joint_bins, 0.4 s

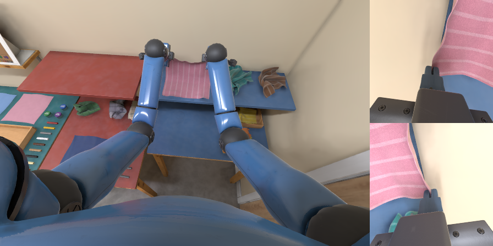R joints -17 42 79 -12 -75 -76, 779 -46 1243, 73 2 -68, 68 1 73, 2. L joints -5 38 86 -2 -78 -88, 779 168 1243, 73 -2 -68, -68 3 -73, 2. Torso joints 844. Base. Camera 98 7 1754, 51 6 -86, 11 -99 0

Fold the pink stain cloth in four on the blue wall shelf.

125 111 149 126 126 130 1 127 110 150 128 130 129 0 128 128 128 128
